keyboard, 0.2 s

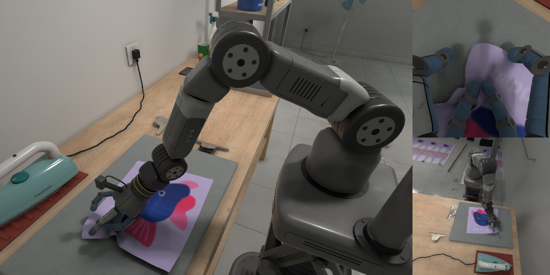R -225 534 361, -68 71 -21, 27 51 82, 43, tips 0 -48 123, 47 0 123, 0 9 124, -9 0 124. Camera 585, 2 60 80, 100 -3 0

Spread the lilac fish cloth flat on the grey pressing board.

> a5 w2 e1 x2
